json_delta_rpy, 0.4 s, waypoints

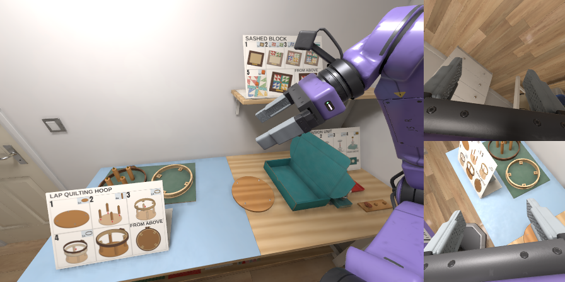R 340 -246 1422, 47 53 -70, 80 -59 9, 94. L 121 732 1191, 4 34 -94, -94 -32 -15, 94. Base. Head -23 33. Camera 131 -34 1562, 78 -33 -54, -39 -92 0

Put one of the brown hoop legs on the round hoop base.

{"right": {"position": {"x": 1.0, "y": -0.5, "z": -0.4}, "rotation": {"roll": 0.0, "pitch": 0.1, "yaw": 0.0}}, "left": {"position": {"x": 2.8, "y": -0.9, "z": 0.2}, "rotation": {"roll": -0.3, "pitch": -0.1, "yaw": 0.0}}, "base": {"forward": 35.9, "left": -3.1, "turn_left": -9.9}}
